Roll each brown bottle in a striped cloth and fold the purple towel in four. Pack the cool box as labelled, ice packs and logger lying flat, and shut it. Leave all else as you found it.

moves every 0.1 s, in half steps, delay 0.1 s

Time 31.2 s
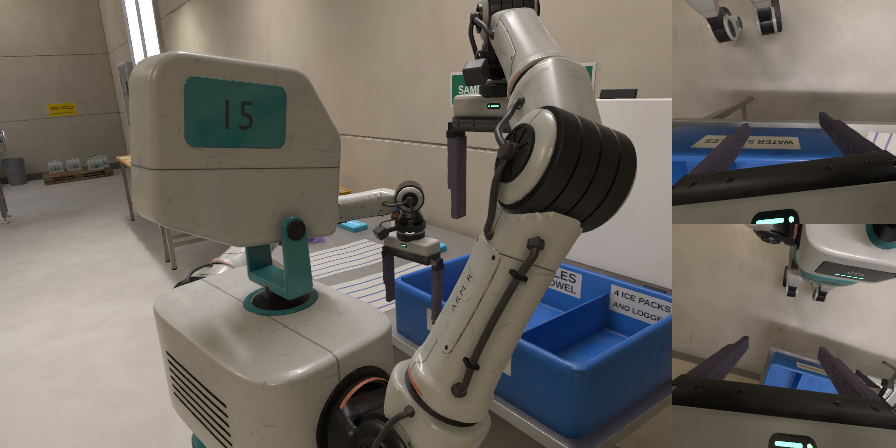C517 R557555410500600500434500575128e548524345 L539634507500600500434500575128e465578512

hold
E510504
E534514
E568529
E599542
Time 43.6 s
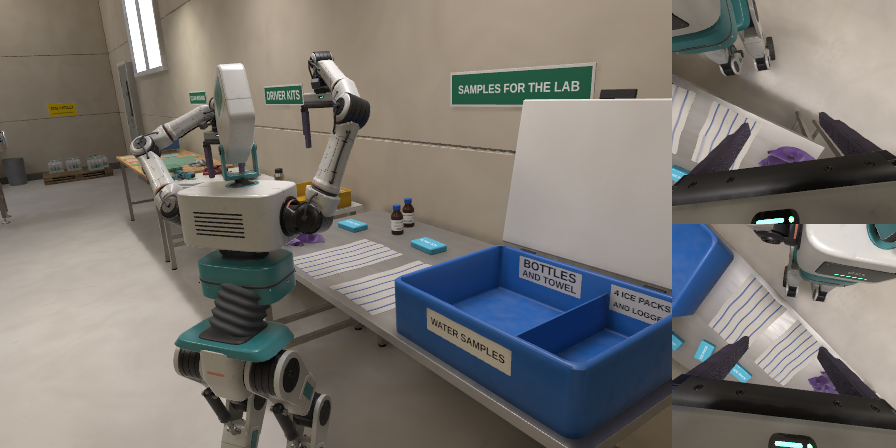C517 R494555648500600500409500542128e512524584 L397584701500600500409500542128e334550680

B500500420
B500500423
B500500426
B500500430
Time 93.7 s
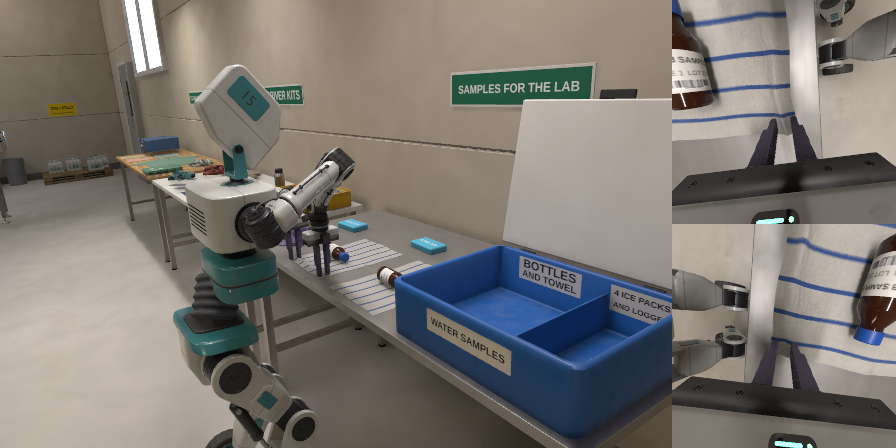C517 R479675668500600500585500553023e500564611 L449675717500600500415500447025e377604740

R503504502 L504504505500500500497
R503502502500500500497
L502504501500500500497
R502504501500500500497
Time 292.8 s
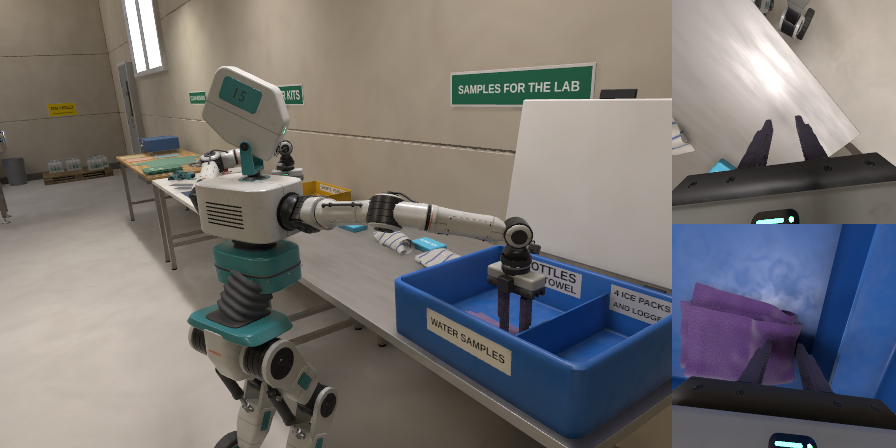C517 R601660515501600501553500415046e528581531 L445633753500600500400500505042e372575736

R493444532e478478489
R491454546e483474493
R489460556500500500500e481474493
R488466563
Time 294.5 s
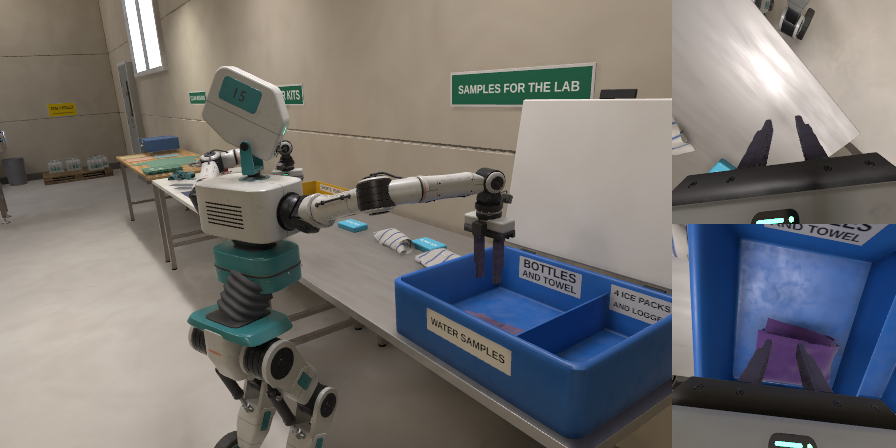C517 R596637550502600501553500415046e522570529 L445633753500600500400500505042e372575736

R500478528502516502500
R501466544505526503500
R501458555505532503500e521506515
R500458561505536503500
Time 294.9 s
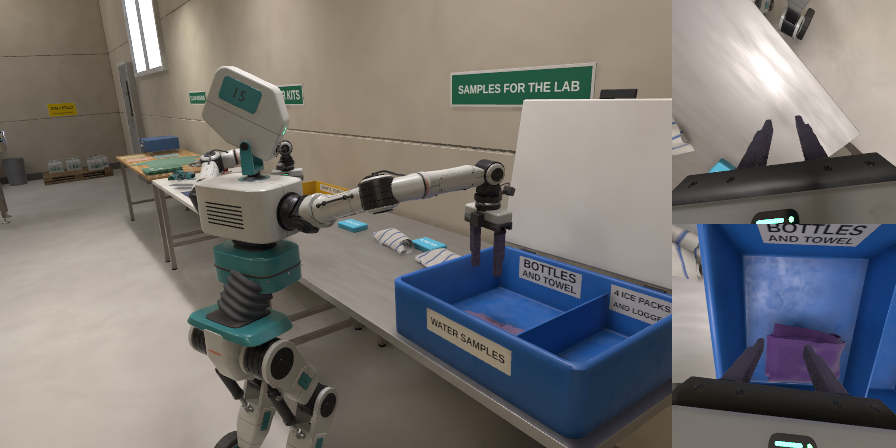C517 R596632557500600503540503408080e524570531 L445633753500600500400500505042e372575736

R498462563507536503500
R495470568509536503500
R493478572509536503500
R492484576509536503500
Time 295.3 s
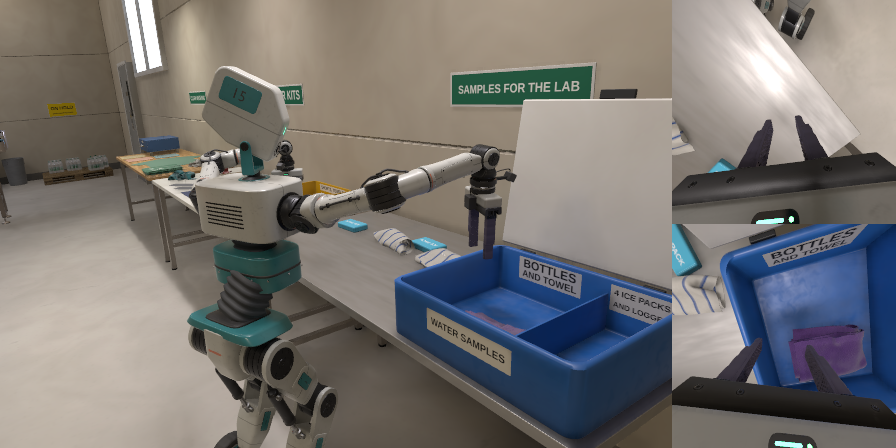C517 R596624571500600508514508401080e528570534 L445633753500600500400500505042e372575736

R493490580510536500500
R491494582510536498500
R489496583510536498500
R489498583510534498500
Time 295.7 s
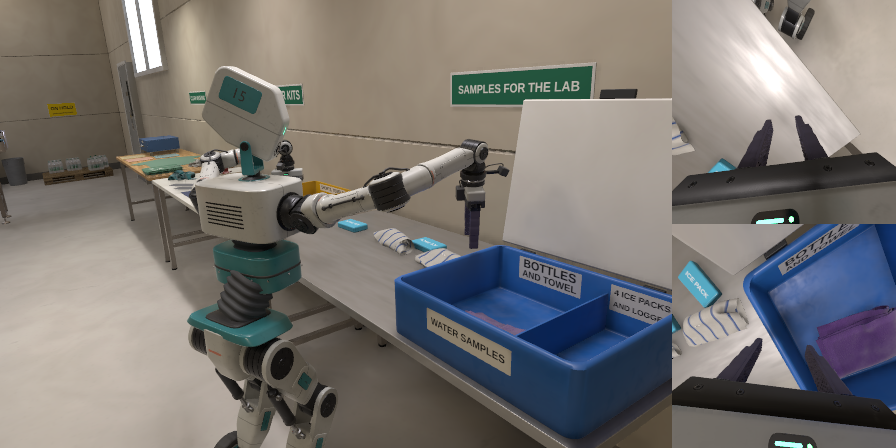C517 R594622589502599514487514402080e531570537 L445633753500600500400500505042e372575736

R491500582510534498500
R493504582510536498500
R493508584510536496500
R493514584508536497500
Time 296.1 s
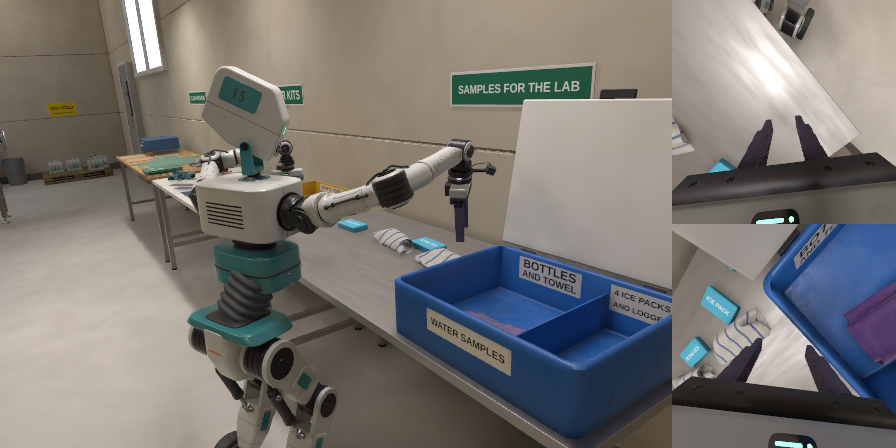C517 R592623609510598519459521411080e534568542 L445633753500600500400500505042e372575736

R495520584508536497500
R497528585508536497500
R500536587507536495500
R502540587505536495500
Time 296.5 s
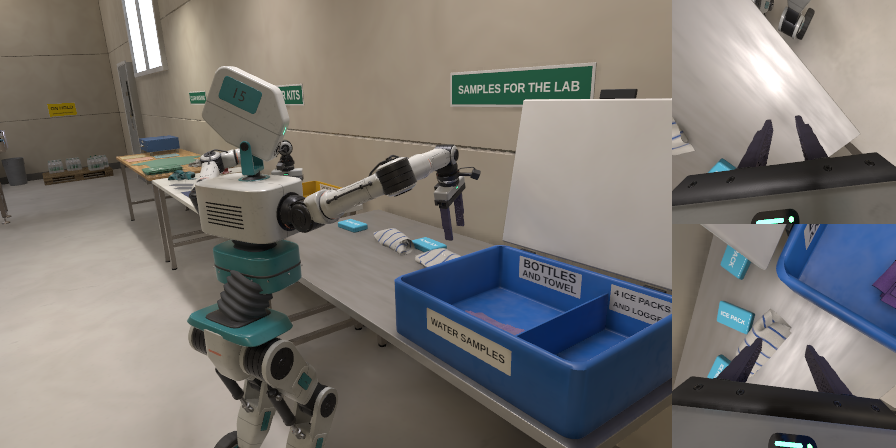C517 R591628626516597520439525425080e537563549 L445633753500600500400500505042e372575736

R502544587505536495500
R502546587505536495500
R502546587505534495500
R502544587505534495500
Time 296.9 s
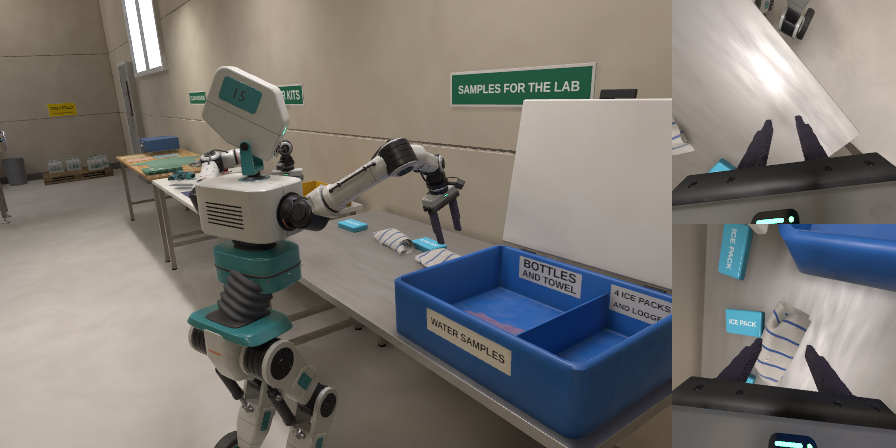C517 R591638645524596516422529444080e540554566 L445633753500600500400500505042e372575736

R501542585505534495500e510494602
R501536571503530495500e513512581
R502528552501522496500e513520557
R501516532501514496500e509516533
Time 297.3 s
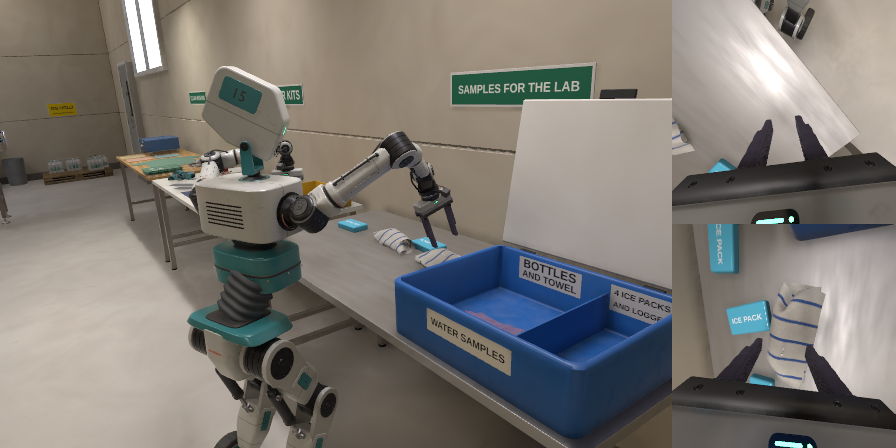C517 R591647661530595512412533464080e543552588 L445633753500600500400500505042e372575736

R501508518502506498500e506510515
R501504508502502500500e503506504
hold
hold
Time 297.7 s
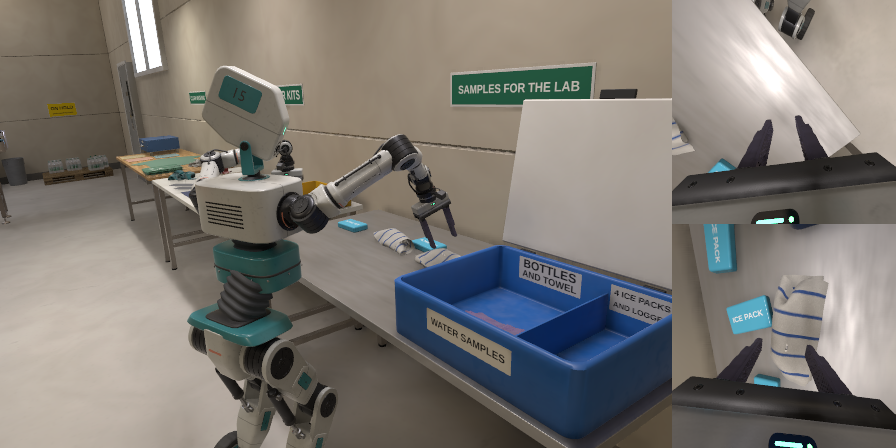C517 R591649665532594511411534469080e544555593 L445633753500600500400500505042e372574736

hold
hold
hold
R507512503498500502500
R513526506499498504500
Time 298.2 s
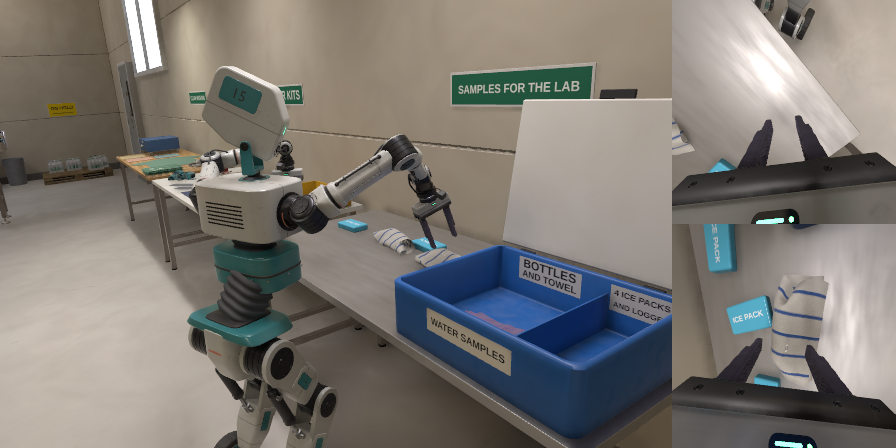C517 R591649665532594511411534469080e544555593 L445633753500600500400500505042e372575736

R518540511499496506500
R520548513497496507500
R520548513497496505500
R518546511499498504500
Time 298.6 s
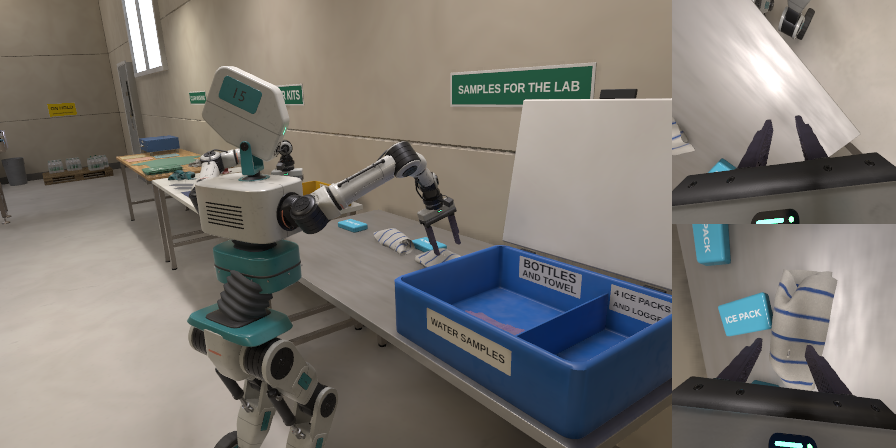C517 R595658667527596510410529466080e547561598 L445633753500600500400500505042e372575736

R513542508501498504500
R511540504500498502500
R509532505
R505522503500500500500
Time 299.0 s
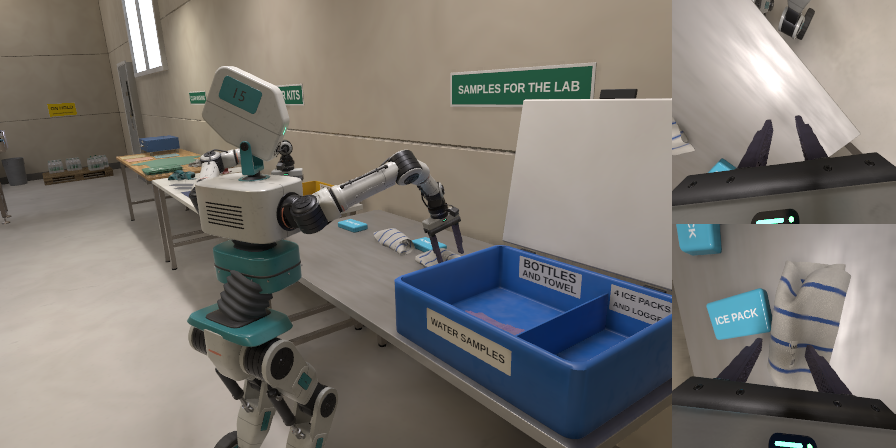C517 R598667669525596510410526465080e549568603 L445633753500600500400500505042e372575736

R502514502
R502506502
hold
hold
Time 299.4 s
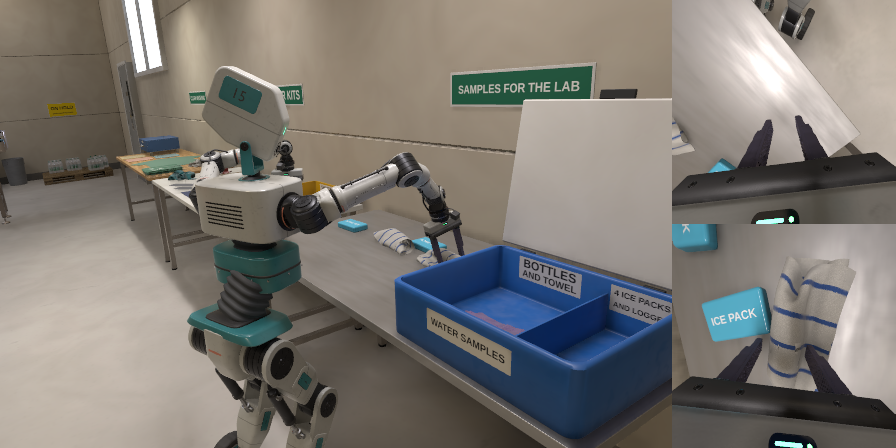C517 R598670669525596510410526465080e549570605 L445633753500600500400500505042e372575736

hold
R500500500500500502460
R500500500500500502460
R500502500500500500460
hold
R500500500498500500460
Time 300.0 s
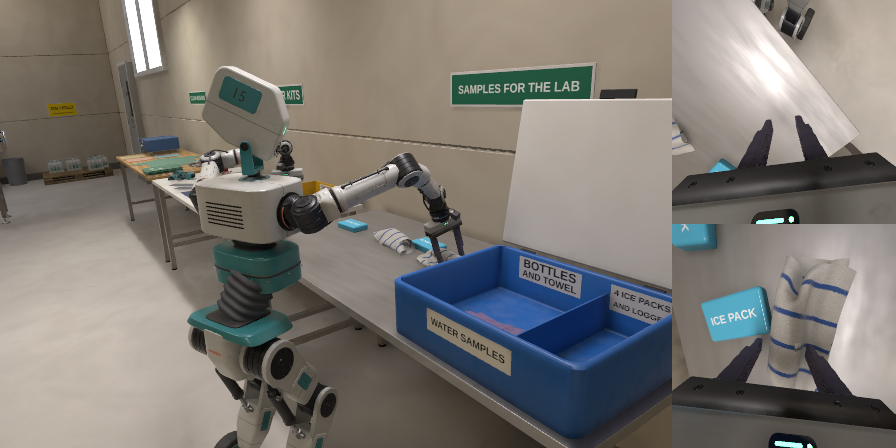C517 R598670669524597510410526465077e549570605 L445633753500600500400500505042e372575736

R500500500500500500460
R500500500500500500490
R500500498500500500490
R500500500500500500490
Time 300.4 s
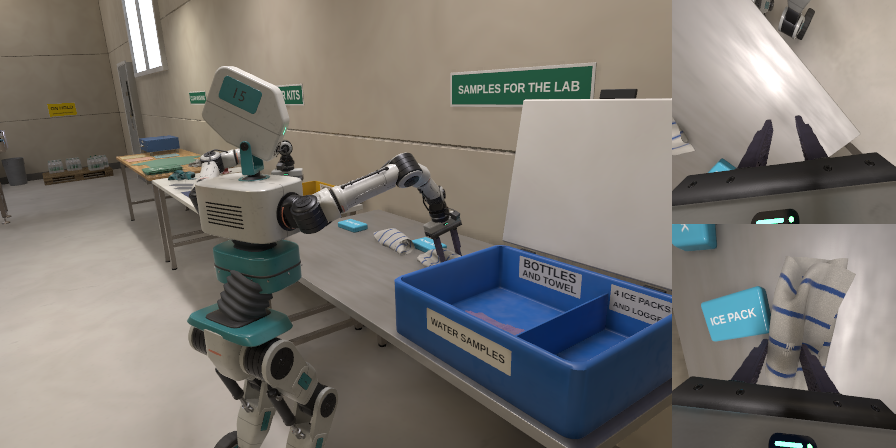C517 R598670669524597509410526464057e549570605 L445633753500600500400500505042e372575736

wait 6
R500488498
R498476498
R495458497502498498500e499480480
R493444495e496474472
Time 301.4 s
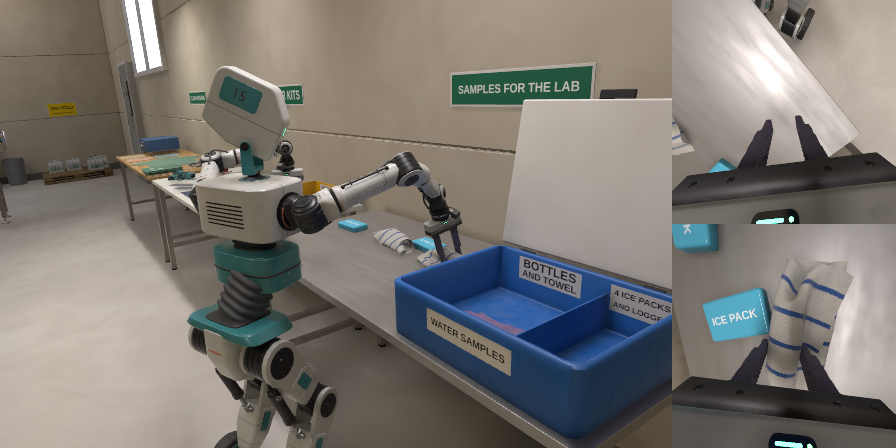C517 R598668669524597509410526464057e549569604 L445633753500600500400500505042e372575736

R492436489501498496500e493468469
R492436485
R491434479501498496500
R488430476501498496500
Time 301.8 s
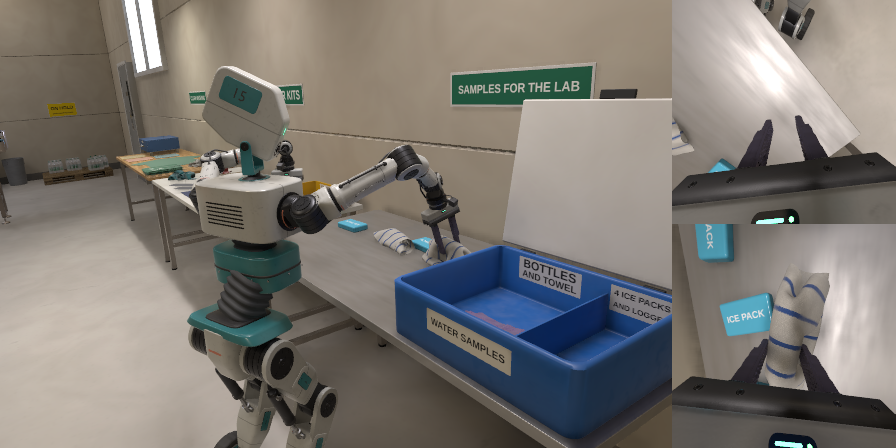C517 R597655667526596511411528463057e548562597 L445633753500600500400500505042e372575736

R487428472501498496500
R487426468501498496500
R488428463501496496500
R489430459501496496500
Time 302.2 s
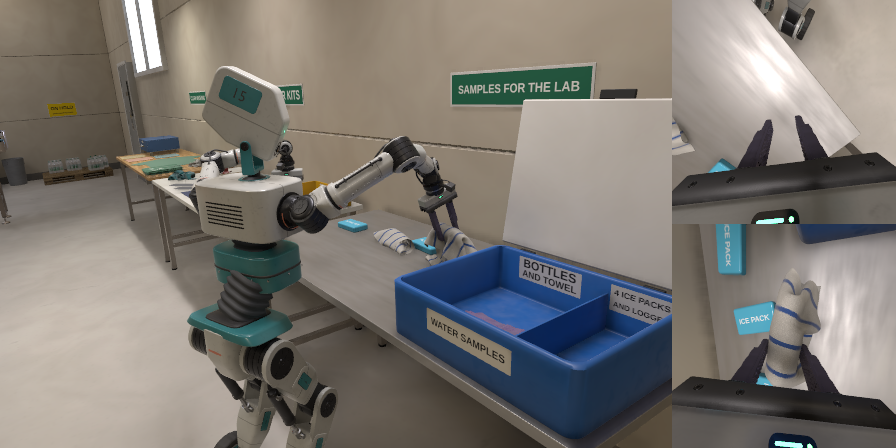C517 R594640661529595513413532462057e544555586 L445633753500600500400500505042e372575736

R491434455e488492437
R492438451502498498500e488498437
R495440446501496496500e486500435
R495442442499496496500
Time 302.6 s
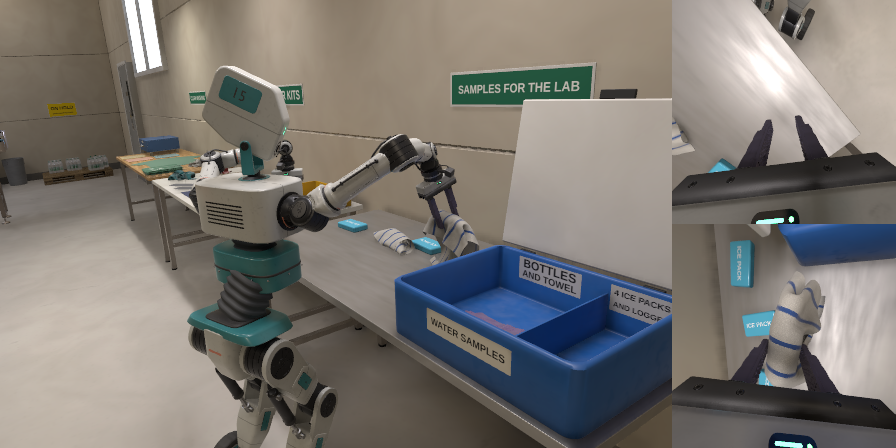C517 R592626651531594515415534461057e541552572 L445633753500600500400500505042e372574736

R496442440500496498500
R499446441500496498500
R498456452500498498500
R498466464500498498500
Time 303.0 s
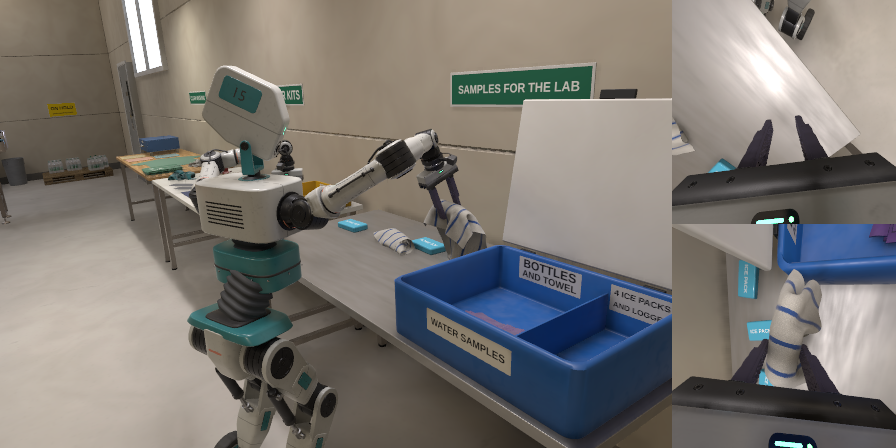C517 R591614638533593517417537458057e538555559 L445633753500600500400500505042e372574736

R498476476
R500486486
hold
R500496500
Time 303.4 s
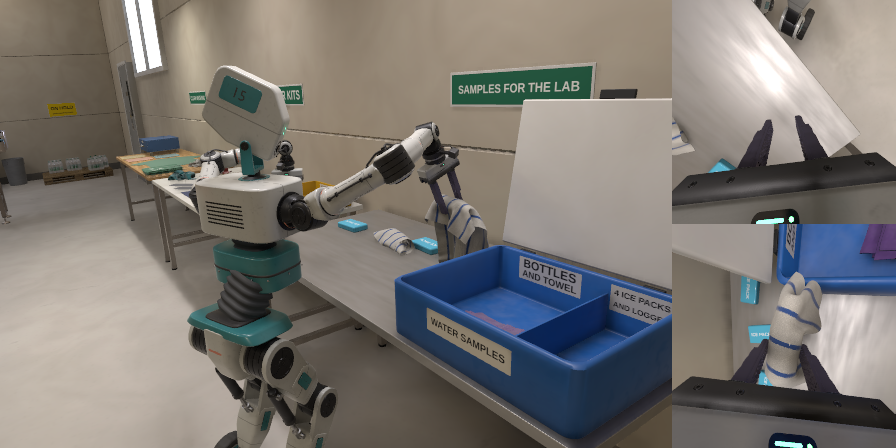C517 R591609632533593517417537457057e536556554 L445633753500600500400500505042e372574736

hold
hold
hold
hold
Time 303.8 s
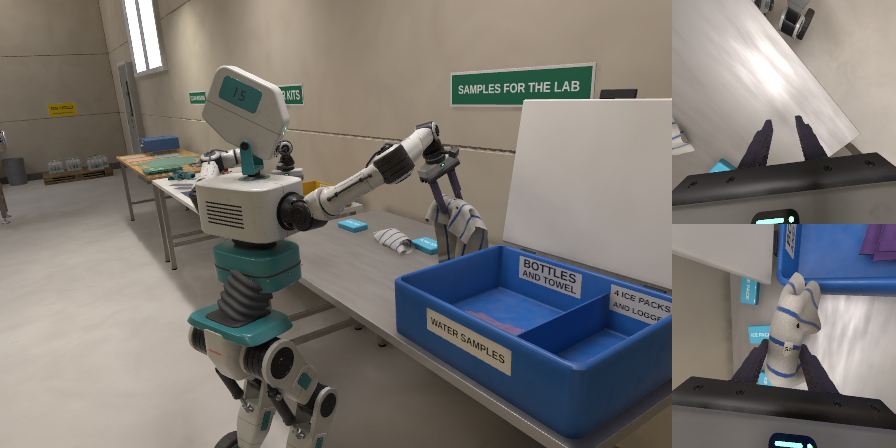C517 R591608632533593517417537457057e536556554 L445633753500600500400500505042e372574736

hold
hold
hold
hold
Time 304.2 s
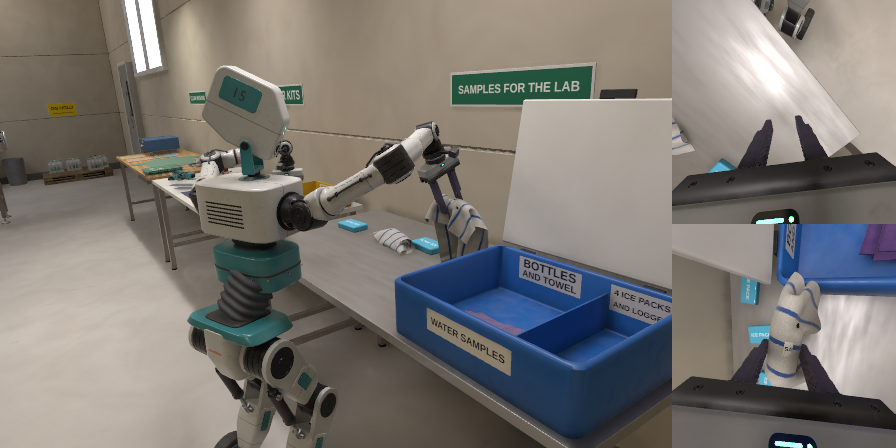C517 R591608632533593517417537458057e536556554 L445633753500600500400500505042e372574736

hold
hold
hold
hold
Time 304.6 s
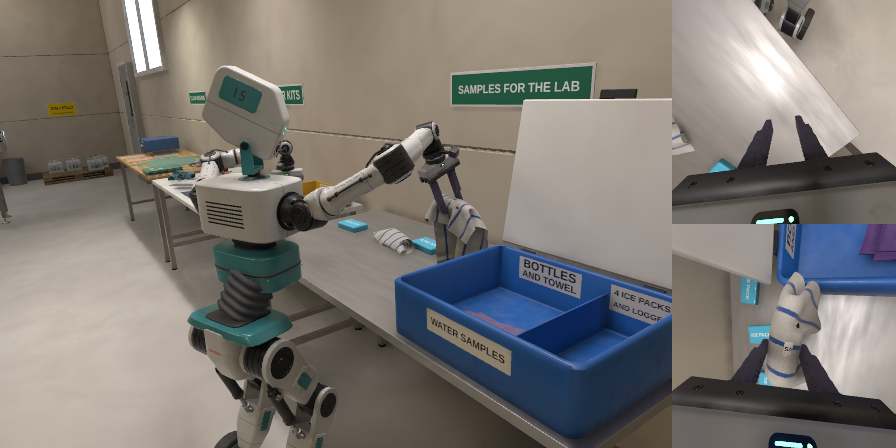C517 R591608632533593517417537458057e536556554 L445633753500600500400500505042e372574736

hold
hold
hold
hold
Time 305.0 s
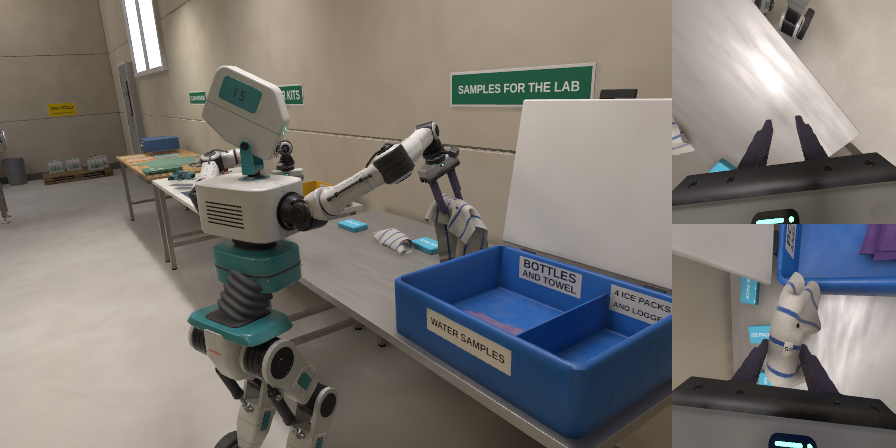C517 R591608632533593517417537458057e536556554 L445633753500600500400500505042e372574736

hold
hold
hold
hold
